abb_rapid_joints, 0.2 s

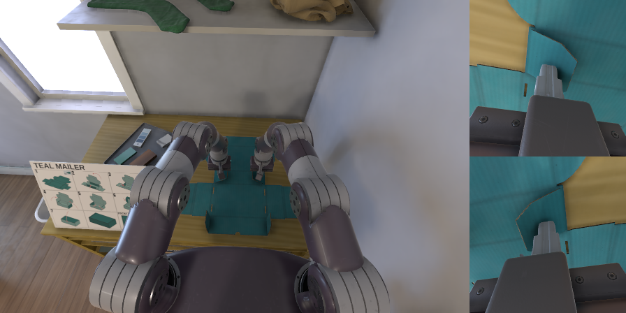R joints -12 75 7 67 0 31 12, 537 -89 42, 0 0 -100, 0 -100 0, 0. L joints -12 71 16 62 -1 32 13, 535 89 42, 0 1 -100, 1 -100 -1, 0. Torso joints 838. Base. Head 2 54. Camera 17 3 894, 59 2 -81, 4 -100 0
T_ROB_R: MoveAbsJ [-11.9,74.8,7.1,67.1,-0.4,30.9,12.0], vmax, fine, tool0;
T_ROB_R: g_MoveTo 0.0;
T_ROB_L: MoveAbsJ [-12.2,70.8,15.8,61.6,-0.9,31.6,13.4], vmax, fine, tool0;
T_ROB_L: g_MoveTo 0.0;
Set_torso [837.6];
Set_base [0.0,0.0,0.0];
Set_head [2.3,53.6];

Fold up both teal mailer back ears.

T_ROB_R: MoveAbsJ [-12.5,78.7,6.7,63.5,0.5,30.7,11.9], vmax, fine, tool0;
T_ROB_R: g_MoveTo 0.1;
T_ROB_L: MoveAbsJ [-12.9,74.8,15.2,58.4,-0.4,31.1,13.7], vmax, fine, tool0;
